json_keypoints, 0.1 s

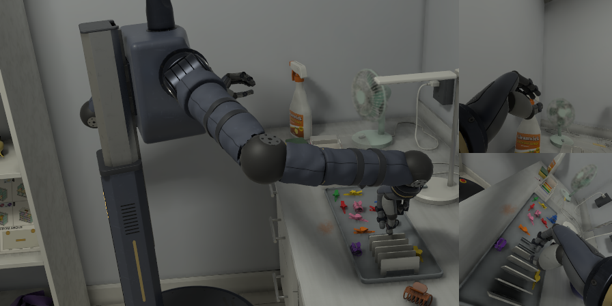R 445 -465 67, 0 0 -100, 25 97 0, 10, tips 15 34 124, 24 59 125, 7 59 125, -10 40 66, -22 40 59. L 354 242 231, 89 -43 -13, -32 -40 -86, 15, tips 15 -32 124, 21 -62 125, 4 -62 125, -13 -62 121, -28 -64 109. Base. Camera -164 -1438 753, 23 89 -39, 96 -28 -8
{"right": {"points": [445.0, -465.3, 187.3, 441.5, -479.5, 67.3, 448.9, -450.4, 67.4], "thumb": [14.8, 34.2, 124.2], "index": [24.0, 59.4, 125.4], "middle": [6.7, 59.3, 124.8], "ring": [-10.2, 40.0, 66.2], "little": [-21.7, 39.6, 59.3]}, "left": {"points": [246.9, 293.7, 247.4, 348.4, 235.0, 216.4, 359.6, 249.0, 246.1], "thumb": [14.6, -31.9, 123.8], "index": [21.4, -61.5, 125.3], "middle": [3.6, -61.7, 125.2], "ring": [-12.6, -62.2, 121.2], "little": [-27.6, -63.6, 109.4]}, "base": [0.0, 0.0, 0.000]}

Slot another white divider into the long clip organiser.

{"right": {"points": [445.3, -464.6, 170.2, 441.8, -478.5, 50.1, 449.2, -449.6, 50.3], "thumb": [15.0, 34.8, 124.5], "index": [23.9, 59.4, 125.3], "middle": [6.6, 58.6, 124.9], "ring": [-10.3, 40.2, 65.6], "little": [-21.1, 39.7, 58.8]}, "left": {"points": [247.0, 293.6, 247.3, 348.5, 235.0, 216.4, 359.7, 248.9, 246.1], "thumb": [15.2, -31.6, 124.1], "middle": [3.7, -61.8, 125.2], "little": [-27.5, -63.6, 109.4]}}
